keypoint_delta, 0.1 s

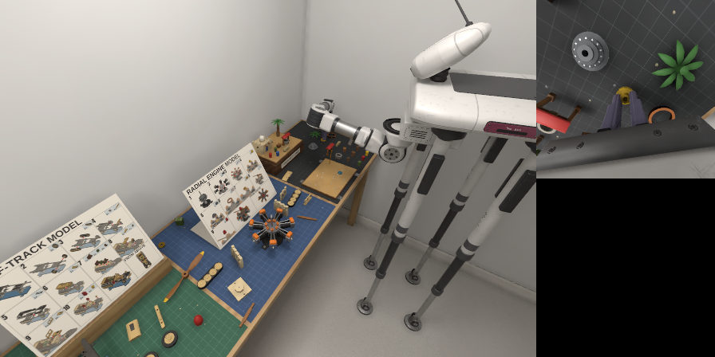R 327 927 1481, 0 100 1, -17 -1 99, 15. Base. Camera 965, -2 65 76, 100 3 0

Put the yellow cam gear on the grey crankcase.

R498448497499500503501500494 B500500500
